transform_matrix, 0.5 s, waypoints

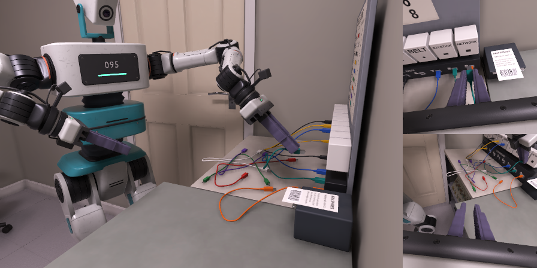R 362 -94 967, 13 83 -54, 99 -15 0, 19. L 682 243 956, 66 24 -71, 34 -94 0, 15. Base. Camera 1013 -391 1193, -71 64 -27, 68 73 -4
right matrix: 0.079 0.988 0.131 0.362 0.537 -0.153 0.830 -0.094 0.840 0.005 -0.542 0.967; gripper: 0.019
left matrix: 0.665 0.343 0.663 0.682 0.240 -0.939 0.244 0.243 0.707 -0.004 -0.707 0.956; gripper: 0.015
base: 0.000 0.000 0.000

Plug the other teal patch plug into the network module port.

right matrix: 0.079 0.988 0.131 0.362 0.536 -0.153 0.830 -0.094 0.841 0.005 -0.542 0.967
left matrix: 0.661 0.344 0.667 0.728 0.242 -0.939 0.244 0.257 0.710 0.001 -0.704 0.951; gripper: 0.000
